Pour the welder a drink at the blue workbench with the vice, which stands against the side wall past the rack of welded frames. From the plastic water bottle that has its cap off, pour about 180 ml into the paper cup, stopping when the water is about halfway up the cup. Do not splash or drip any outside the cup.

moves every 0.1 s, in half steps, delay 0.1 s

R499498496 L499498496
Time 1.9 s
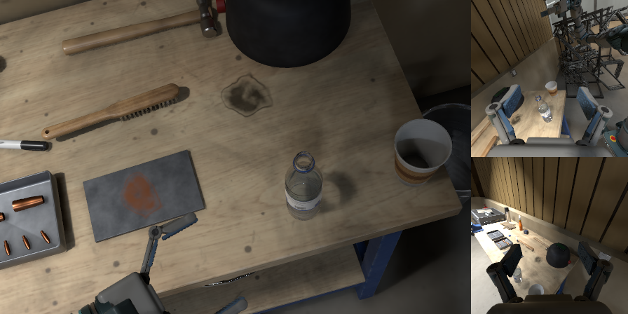C566 R585635356418507556555490583096e678693327 L482677298584507554550532419096e460736224

L504510501498498499500
R499496496 L509530512497494497500
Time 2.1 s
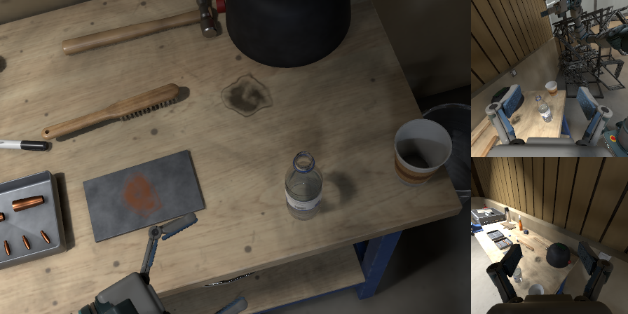C566 R585635356418507556555490583096e678693327 L482677298584507555550531419096e460736224

L515552524495486496500
L520570533493480495500
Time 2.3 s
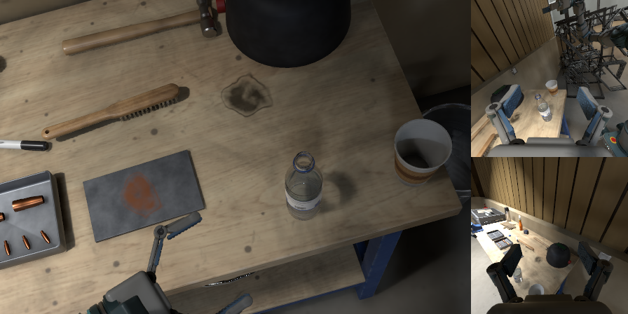C566 R585635356418508556555490583096e678693327 L483681300582507557553529420096e461738223

L523584538490476492500
L524592540489472490500
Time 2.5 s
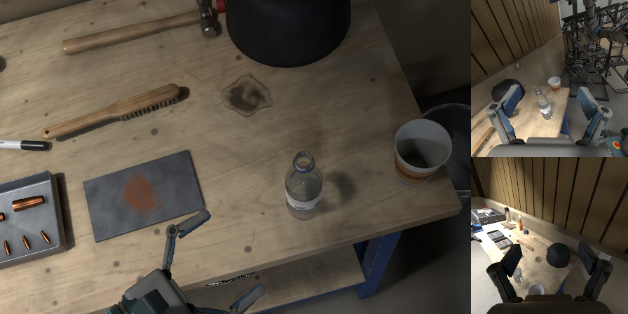C566 R585635356418508556555490583096e678693327 L486690304577507563560526424096e464743221

L523592542487468489500e549562468
L523590542484466490500e552556472
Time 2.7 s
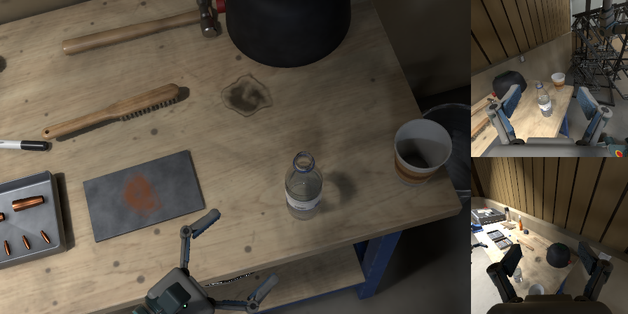C566 R585635356418508556555490583096e678693327 L488698308572507569566521428096e468750217

L523590542484466490500
L525594543486466491500
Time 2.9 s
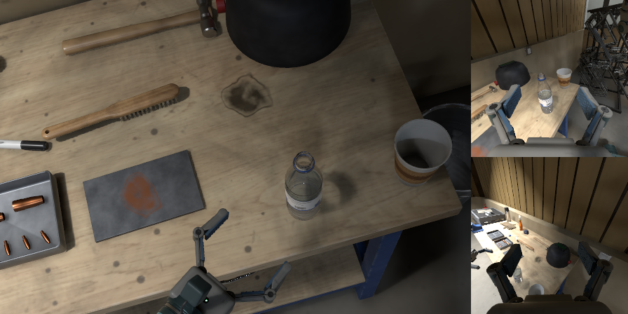C566 R585635356418507556555490583096e678693327 L491710314561509579578513438096e474756214

L523594542486468491500
L523594542488470492500
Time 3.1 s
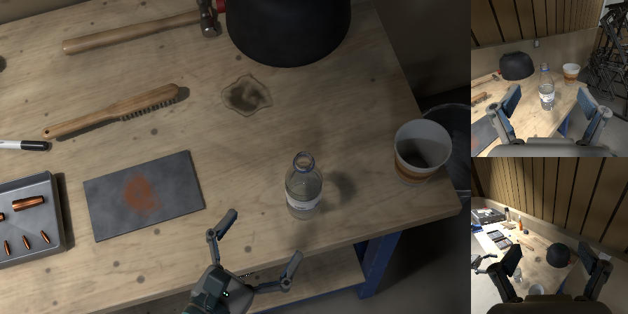C566 R585635356418508556555490583096e678693327 L494721319551512585585507448096e480761211

L522588540490476492500e563536497
L521582537493482495500e558530503
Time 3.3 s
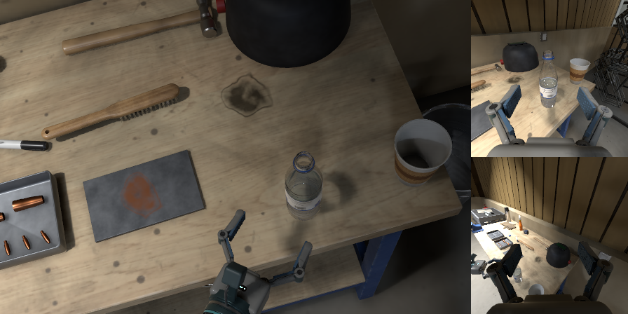C566 R585635356418507556555490583096e678693327 L496731324543514589590503456096e486765209

L517566529494490498500e541518504
L512548519498496499500
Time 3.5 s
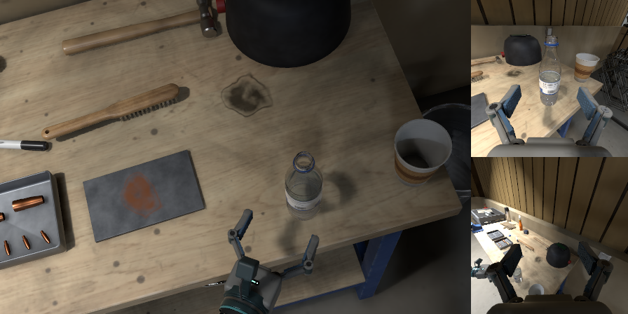C566 R585635356418507556555490583096e678693326 L499740328538515591592500461096e492769209

L505526510
L501510503
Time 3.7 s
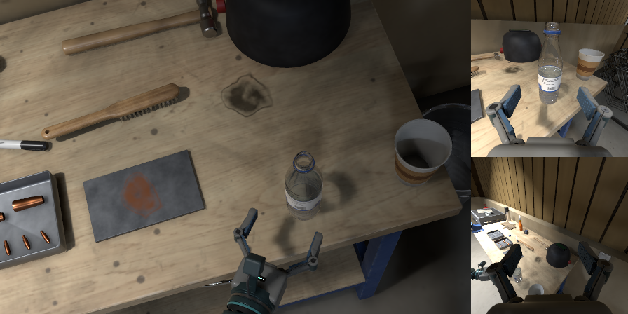C566 R585635356418507556555490583096e678693326 L500745330538515591592500462096e495770209

hold
hold
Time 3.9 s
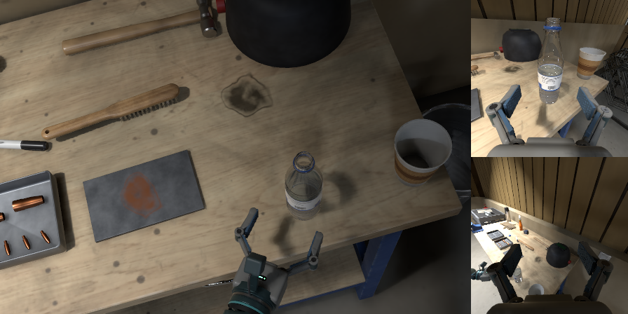C566 R585635356418507556555490583096e678693326 L500745330538515591592500462096e496770209

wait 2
L499496496
L499494496
L499494496
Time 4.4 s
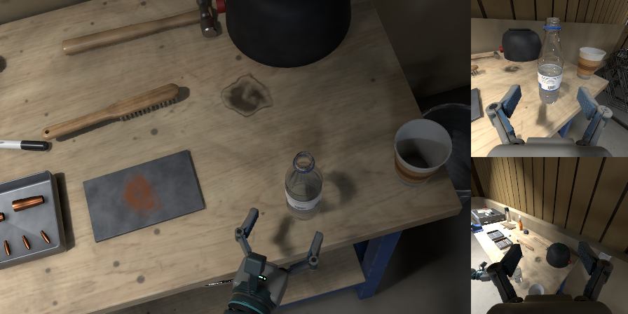C566 R585635356418507556555490583096e678693326 L500745330538515591592500462096e496770209

hold
hold
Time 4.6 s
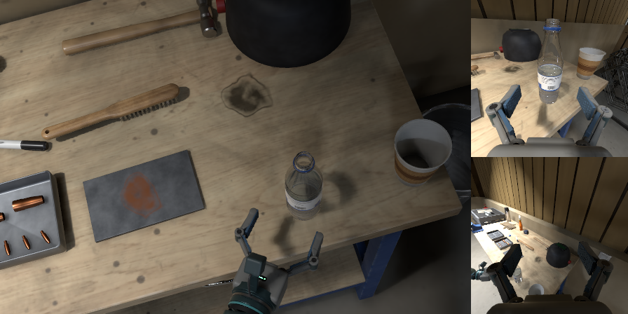C566 R585635356418507556555490583096e678693326 L500745330538516591592500462096e496770209

hold
L505508515
L513520534
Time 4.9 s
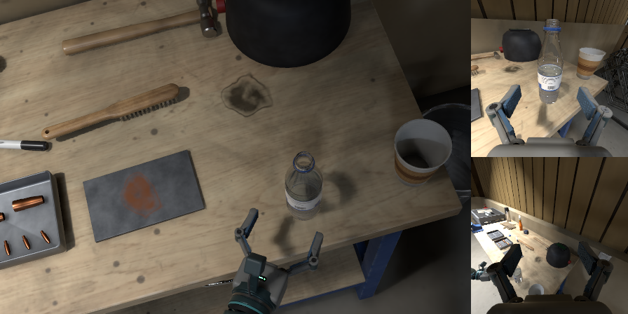C566 R585635356418507556555490583096e678693326 L500745330538516591592500462096e496770209

L520516547
L521508550
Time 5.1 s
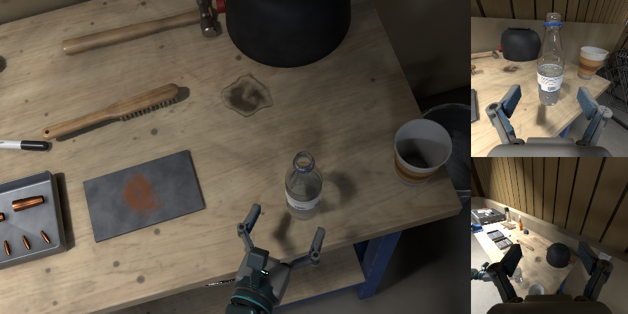C566 R585635356418507556555490583096e678693326 L501747334538516591592500462096e497770212

L521502548
L519498543
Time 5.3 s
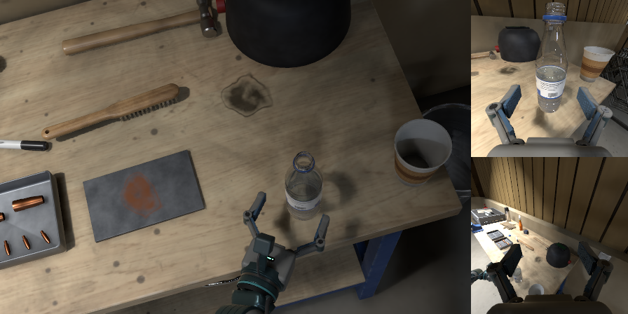C566 R585635356418508556555490583096e678693326 L504749340538516591592500461096e498769217

L517496538
L513496530
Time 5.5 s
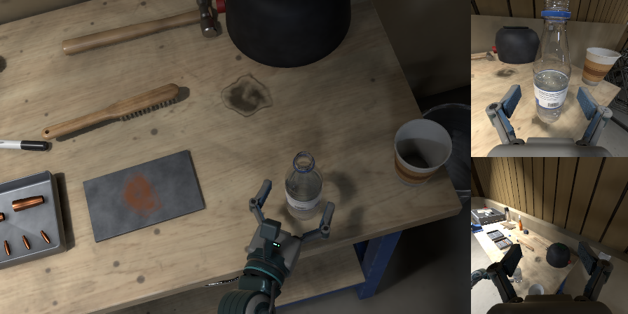C566 R585635356418507556555490583096e678693326 L506749345538515591592500461096e499768221

L507496517
hold
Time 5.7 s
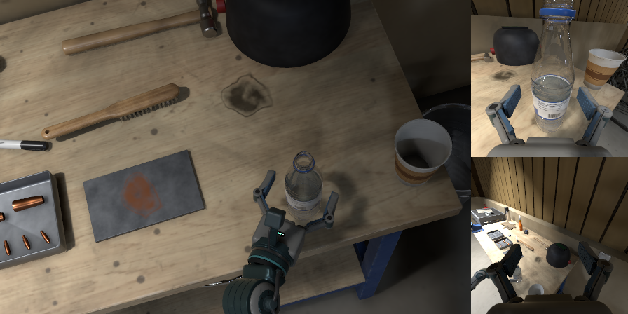C566 R585635356418507556555490583096e678693326 L507749349538516591592500462096e500767224

hold
L499496496500500500460
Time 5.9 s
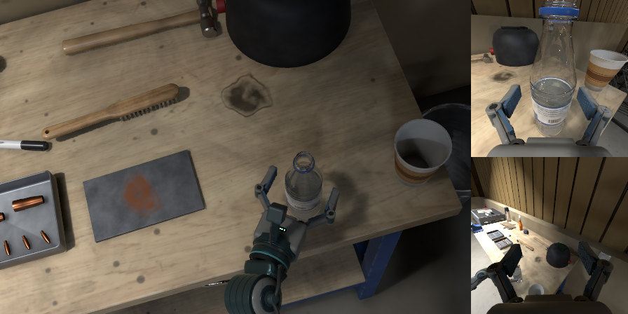C566 R585635356418507556555490583096e678693326 L508749350538516591592500462096e500767225

L499498496500500500460
L499498497500500500460
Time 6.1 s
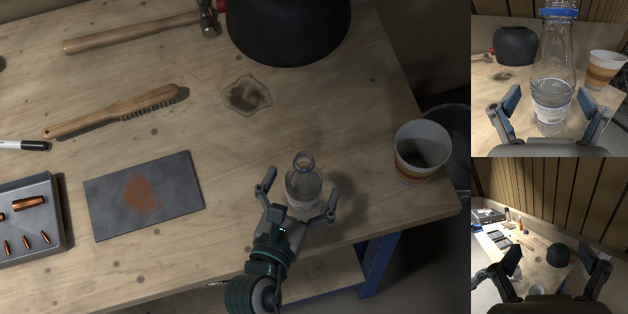C566 R585635356418507556555490583096e678693326 L508749350538516591592500462096e500767225

L501496498500500500467
L501496498
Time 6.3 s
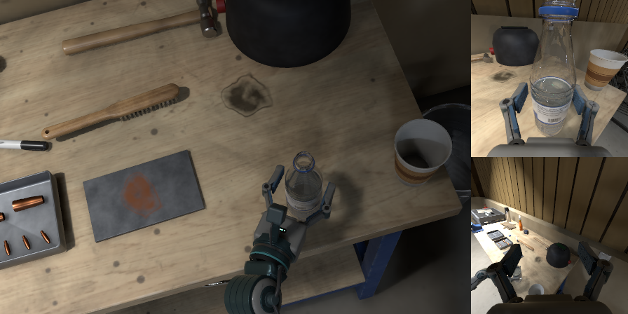C566 R585635356418507556555490583096e678693326 L508749350538516591592500462067e500767225

hold
hold
